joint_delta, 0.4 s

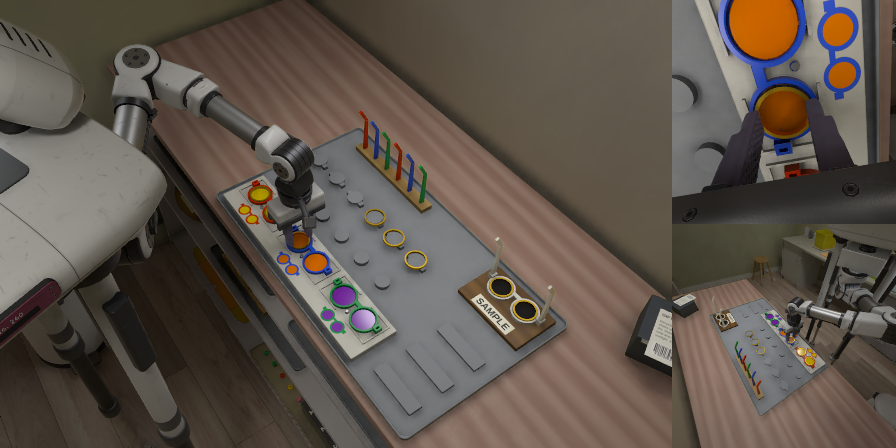R joints -44 102 94 135 85 79 20, 553 -134 48, 0 0 -100, -94 33 0, 36. Torso joints 605. Base. Camera -111 -735 1134, 52 39 -76, 59 -81 -1

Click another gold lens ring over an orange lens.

R503495514500514494497500
